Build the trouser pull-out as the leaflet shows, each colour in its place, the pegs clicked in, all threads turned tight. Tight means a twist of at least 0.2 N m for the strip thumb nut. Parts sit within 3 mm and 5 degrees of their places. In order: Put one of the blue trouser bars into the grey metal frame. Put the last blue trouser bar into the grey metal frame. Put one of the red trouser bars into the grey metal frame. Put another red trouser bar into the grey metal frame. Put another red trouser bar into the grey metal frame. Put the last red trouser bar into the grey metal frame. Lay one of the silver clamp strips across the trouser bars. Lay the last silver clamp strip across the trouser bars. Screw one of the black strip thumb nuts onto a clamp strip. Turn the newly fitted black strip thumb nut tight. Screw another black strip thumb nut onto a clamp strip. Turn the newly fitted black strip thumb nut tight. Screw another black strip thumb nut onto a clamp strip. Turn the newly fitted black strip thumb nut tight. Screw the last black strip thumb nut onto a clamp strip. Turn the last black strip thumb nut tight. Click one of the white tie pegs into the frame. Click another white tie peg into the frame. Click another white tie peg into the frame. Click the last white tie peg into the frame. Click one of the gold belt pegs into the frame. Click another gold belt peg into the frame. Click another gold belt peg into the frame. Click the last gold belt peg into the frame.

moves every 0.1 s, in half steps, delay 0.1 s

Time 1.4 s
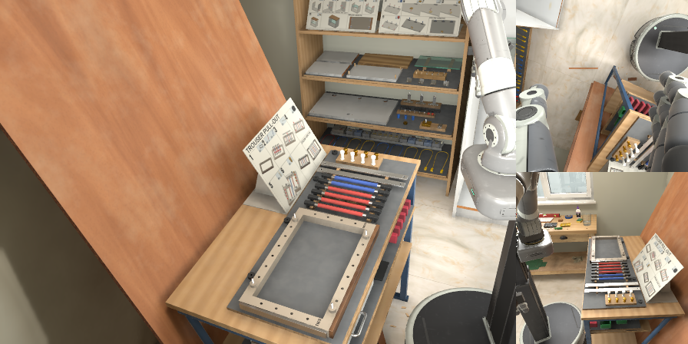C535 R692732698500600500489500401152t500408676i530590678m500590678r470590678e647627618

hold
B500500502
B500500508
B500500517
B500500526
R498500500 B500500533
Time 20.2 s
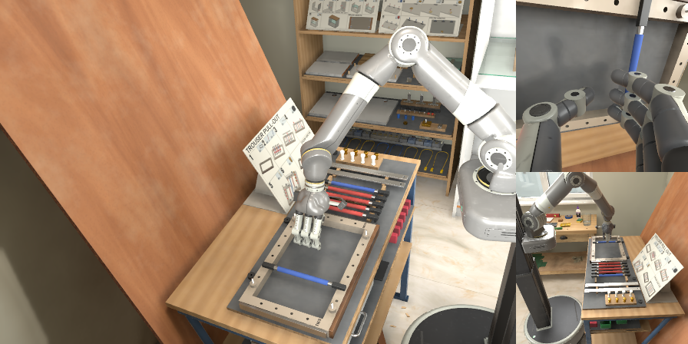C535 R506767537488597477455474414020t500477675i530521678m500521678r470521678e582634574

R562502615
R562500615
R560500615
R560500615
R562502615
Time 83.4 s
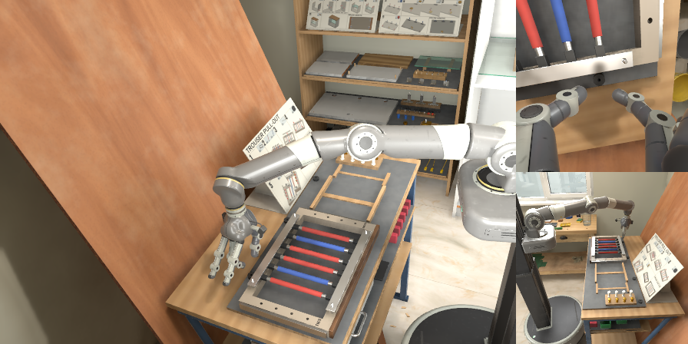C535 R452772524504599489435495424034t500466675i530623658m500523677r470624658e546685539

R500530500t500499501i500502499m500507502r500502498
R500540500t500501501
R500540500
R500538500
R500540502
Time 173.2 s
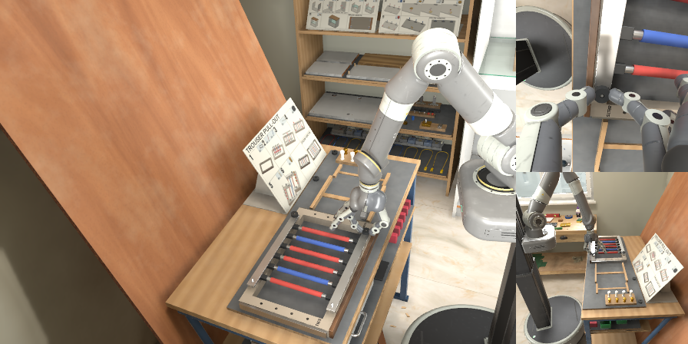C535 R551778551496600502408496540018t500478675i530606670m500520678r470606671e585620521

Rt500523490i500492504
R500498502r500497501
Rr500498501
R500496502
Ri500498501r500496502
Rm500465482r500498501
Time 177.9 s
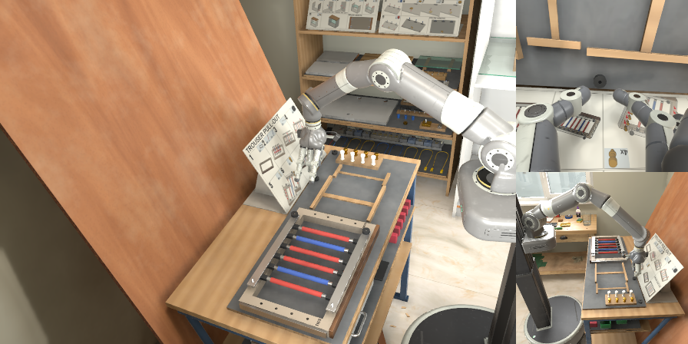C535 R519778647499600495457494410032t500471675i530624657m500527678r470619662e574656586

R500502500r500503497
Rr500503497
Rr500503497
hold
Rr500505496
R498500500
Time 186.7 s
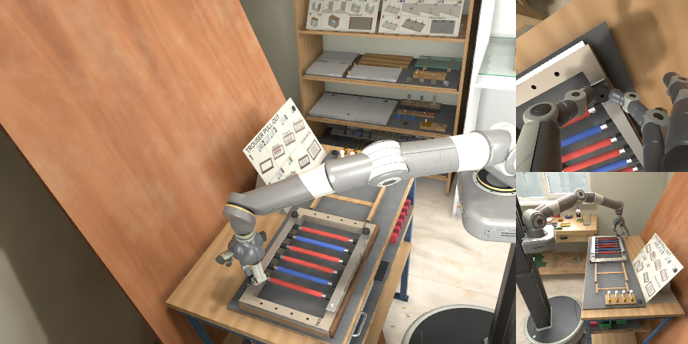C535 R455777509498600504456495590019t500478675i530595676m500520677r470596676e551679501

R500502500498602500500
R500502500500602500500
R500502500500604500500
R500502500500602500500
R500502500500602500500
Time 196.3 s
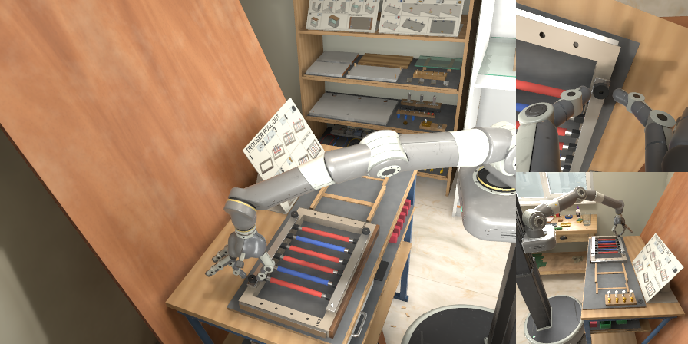C535 R455775510496600500401496516031t500472676i530625657m500526678r470625657e551674505

R500498502500400500500
R500502502500400500500
R500504500500402500500t500504500m500495500
R500506500500402500500t500505500
R500506500500402500500m500494500
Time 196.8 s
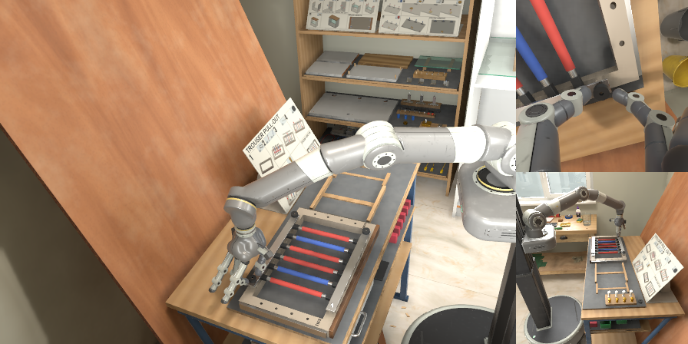C535 R455776509497600496438495422026t500474676i530625657m500523678r470625657e550672514

R500506500500432500500t500501500m500498499
R500502500500474500500t500503499i500498502m500494498r500499501
Rt500507498i500494505m500489496r500495504
Rt500510497i500493506m500486495r500492507
R500500500500500500500i500493506r500493506
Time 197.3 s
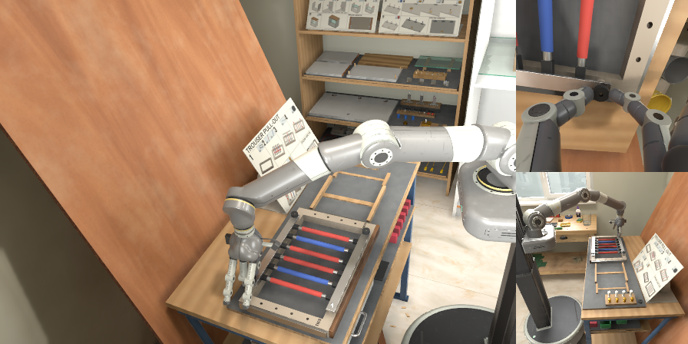C535 R455777509498600496465495406021t500476676i530621660m500520678r470621660e549673516

Rt500510497i500492506m500486495r500492506
Ri500492506r500491506
R500500500500510500500i500492506r500493505
R500500500500548500500i500492505r500492505
R500502500500584500500r500492505
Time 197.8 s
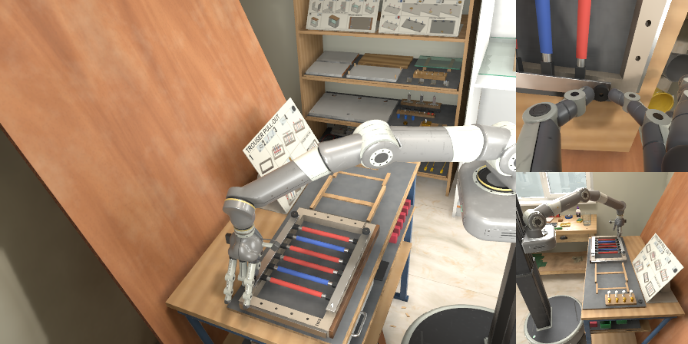C535 R455777509498600496457495410020t500477676i530611668m500520677r470610669e549673516

R500500500500598500500e505498470
R500500500500600500500i500495502r500495503
R500502500500598500500i500494503r500496502
R500500500500598500500i500494503
R500500502500600500500i500494503
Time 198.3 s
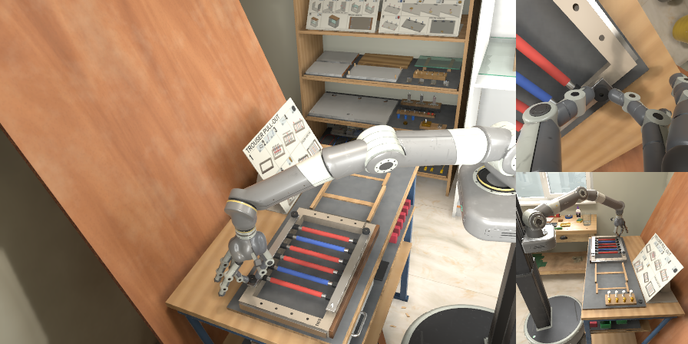C535 R455777509496600499402496481019t500477676i530601673m500520677r470601674e551673509

R500500500500600500500i500495502r500498501
R500500500500600500500
R502502500500600500500e503522474
R502500502500602500500
R500500500500604500500
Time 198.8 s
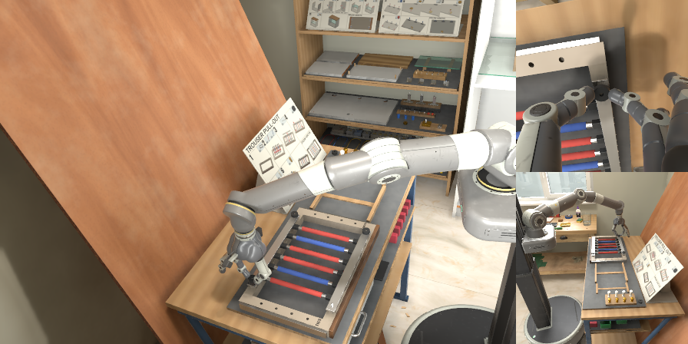C535 R455777510497600503437496578019t500477676i530595676m500520678r470599675e551679501

R502502500500604500500
R502502500500604500500
R502500500500604500500
R502500500500604500500
R502500500500604500500
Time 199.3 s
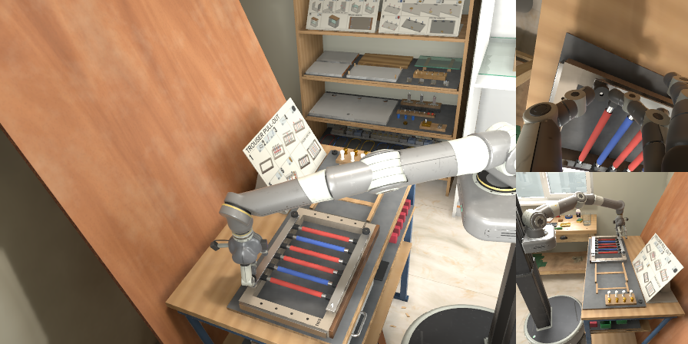C535 R455777510501600504523496597019t500477676i530595676m500520678r470598675e551684500

R502502500500604500500
R500502500500604500500
R500502500500604500500
R502500500500604500500e496518500
R502500500500602500500t500508497i500499500m500488496r500499500
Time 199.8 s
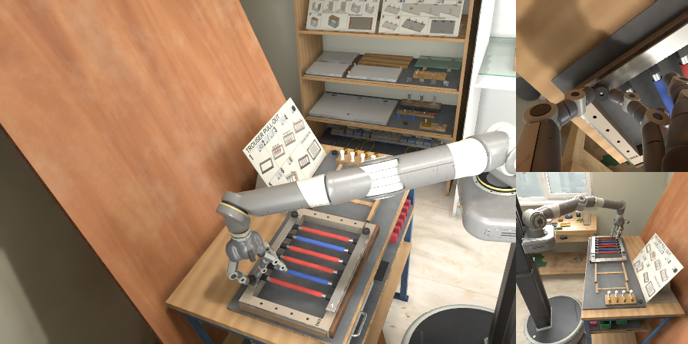C535 R455777510504600501595496532019t500477676i530595676m500519677r470598675e550689501

R502500500500572500500t500504499m500495499
R502500500500530500500t500500499i500501500m500501500r500501500
R500500500t500499500i500501500m500502500r500501500
Rt500498500m500503500
Rt500497500m500504500
Rt500497500
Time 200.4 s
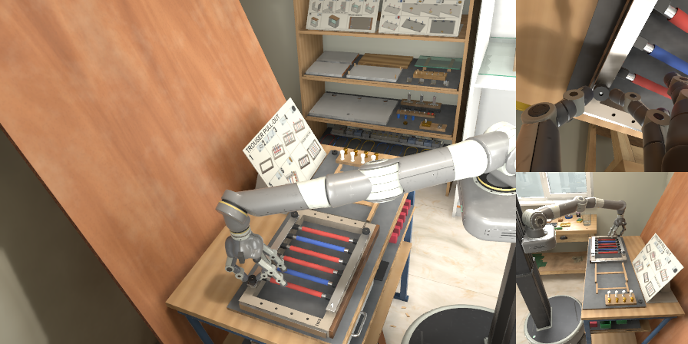C535 R455777509504600500599496490023t500475676i530595676m500521678r470599675e550691501

Rt500497500
R500498500500498500500t500499500i500512494m500502500r500511494
R500496500500468500500t500499500i500517491m500502500r500518488
R500494500500428500500i500517490r500518488
R500492502500406500500i500515489r500514489
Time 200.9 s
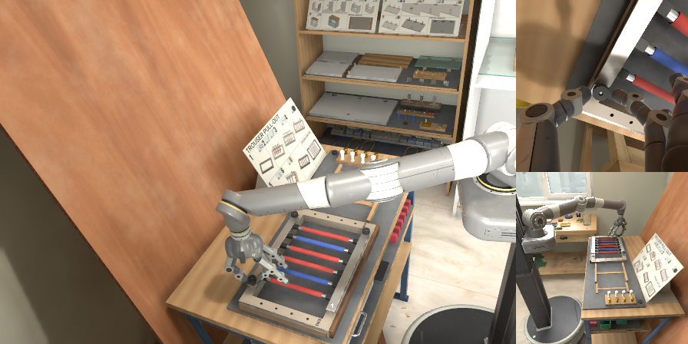C535 R456776509504600500600496500030t500472676i530605671m500525678r470608670e550691501

R500492502500400500500i500513490m500501500r500510492
R502496500500400500500i500510492
R502498500500400500500r500505496e503486490
R500498500500396500500r500503497
R500500500500396500500i500501499
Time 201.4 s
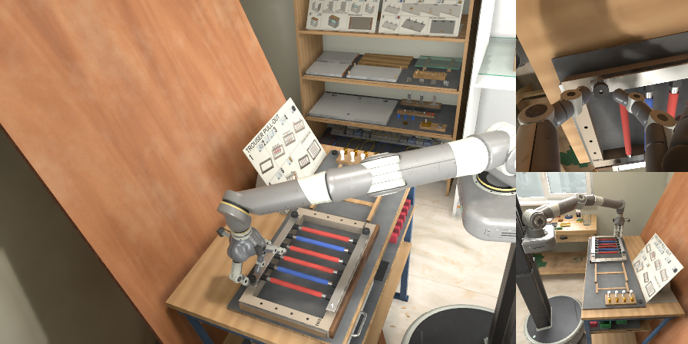C535 R456775510502600504558496581032t500471676i530623658m500526678r470623659e550686500

R500498500500396500500i500501499r500503498
R500500500500396500500r500504496
R500500500500398500500r500502498
R500500502500398500500r500501499
R500500500500396500500
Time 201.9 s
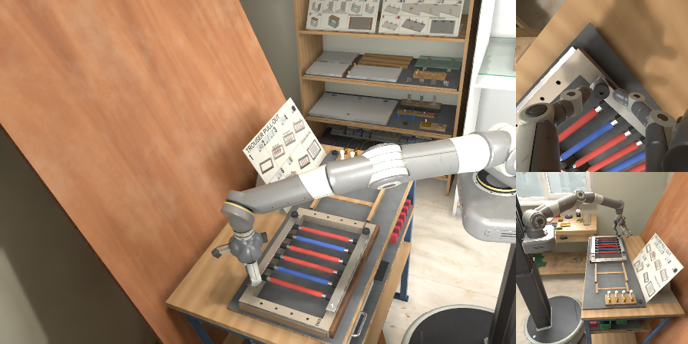C535 R455775510498600504462496592032t500471676i530625657m500527678r470625657e551679501

R500498500500396500500e501478510
R502500500500400500500
R500500500500402500500
R500500502500402500500
R500498502500400500500
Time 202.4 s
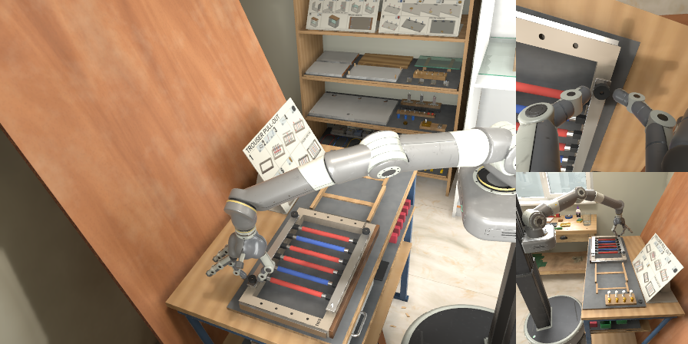C535 R455775510496600500400496508032t500471676i530625657m500527678r470625657e551673507

R500500500500402500500
R500502500500402500500
R500504500500400500500t500505500m500495500
R500506500500400500500
R502508500500412500500t500505500
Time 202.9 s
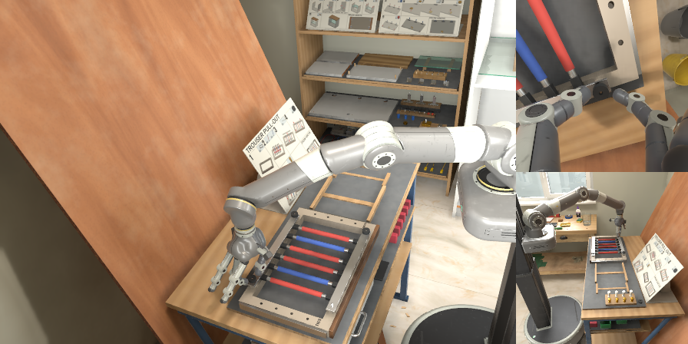C535 R455776509497600497430495429031t500472676i530625657m500526678r470625657e550672513

R502504500500448500500t500501500m500499500
R500502500t500503499i500498502m500496499r500498502
Rt500506498i500493506m500491497r500493506
Rt500508497i500493506m500487495r500493506
Rt500508497i500492506r500492506
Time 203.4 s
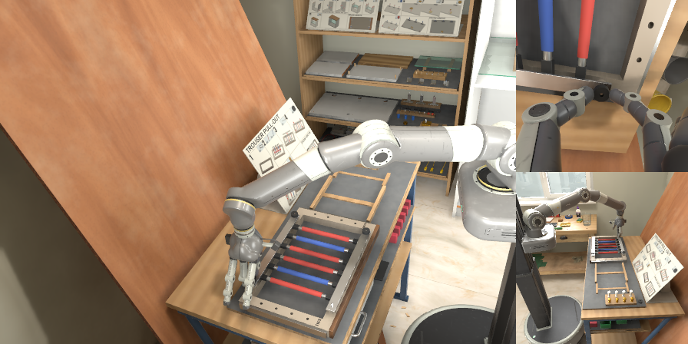C535 R455777509498600496465496406020t500476676i530621660m500520677r470621660e549673516

R500498500500514500500t500510497i500492506m500488496r500492506
R500498500500552500500t500509497i500492506r500492506e504498478
R500500500500586500500i500492505r500492505
R500500500500598500500i500492505r500492505
R500500500500598500500i500492505r500492505
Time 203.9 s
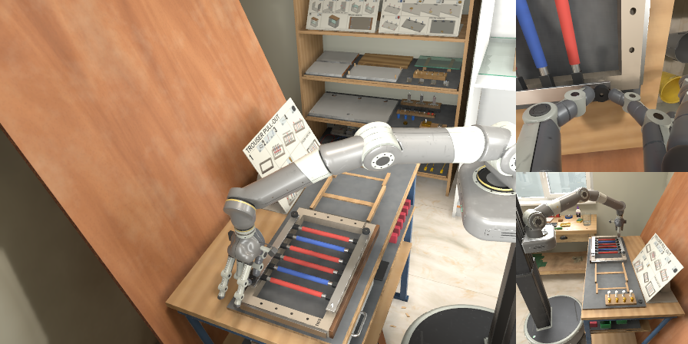C535 R455777509497600497434496425019t500477675i530610668m500519677r470610668e550673512

R500500500500600500500i500492505r500492505
R500500500500600500500i500492504r500492504
R500500500500598500500
R500500500500600500500
R500500502500600500500i500496501r500496501
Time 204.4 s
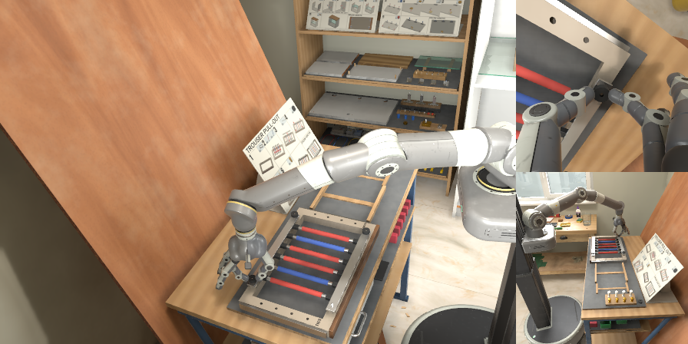C535 R455777509496600500401496512019t500477675i530598675m500520677r470598675e551674506

R500500502502602500500
R502500502500604500500
R502500500500604500500e500526482
R500500500500604500500
R500500500500604500500
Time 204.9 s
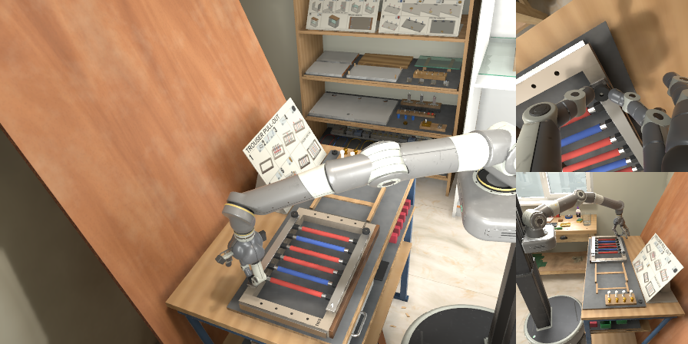C535 R455777510498600504456496590019t500477675i530594676m500520677r470594676e551680501

R502500500500604500500
R502500500500604500500
R502500500500604500500
R502500500500604500500
R502500500500604500500
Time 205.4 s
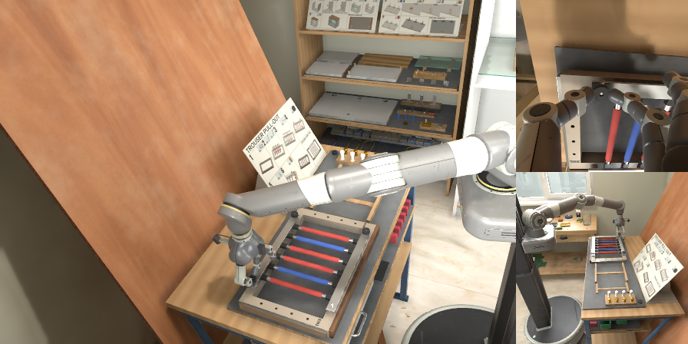C535 R455777510502600504553496585019t500477675i530594676m500519677r470594676e550687501

R502500500500604500500
R502500500500604500500e500518498
R502500500500600500500t500507498m500490497
R502498498500566500500t500503499m500496499
R502498500500526500500t500499500m500501500
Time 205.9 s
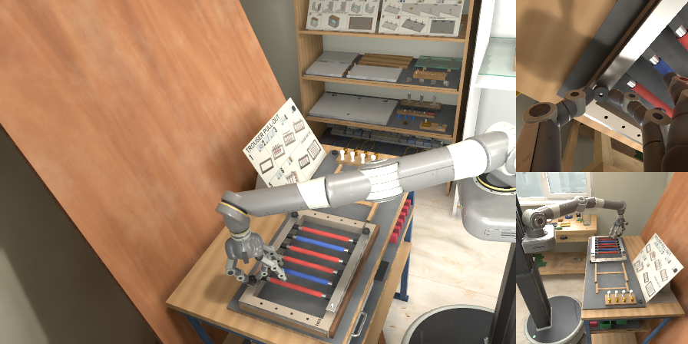C535 R455777510505600500600495502019t500477675i530594676m500519677r470594676e549692501

Rt500499500m500502500
R500498500t500498500m500503500
Rt500498500m500504500
Rt500498500i500504498r500504498
Ri500507497r500507497
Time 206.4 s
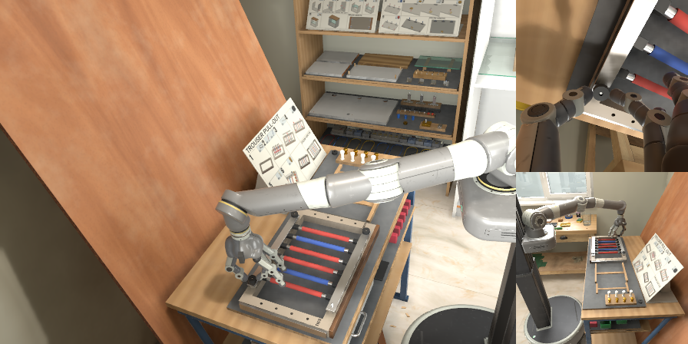C535 R455777510505600500599495490025t500474676i530594676m500522677r470594676e550692501

R500500500500498500500i500515492m500502500r500515492
R500498500500468500500t500499500i500521488r500521488
R500494500500428500500t500499500i500519488m500502500r500519488
R500492500500406500500t500499500i500514490r500514490
R500494500500400500500i500508494r500508494
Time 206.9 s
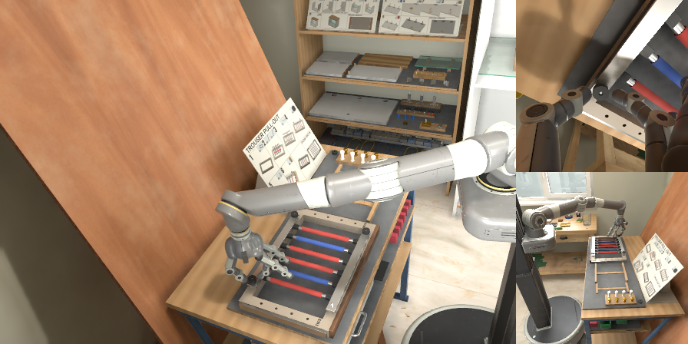C535 R455776510505600501598495517030t500472676i530616664m500525678r470616664e550691501

R500496500500400500500i500505496r500505496
R502498500500398500500i500502498
R500498500500398500500
R500498500500396500500i500501499r500501499e503482494
R500498502500396500500
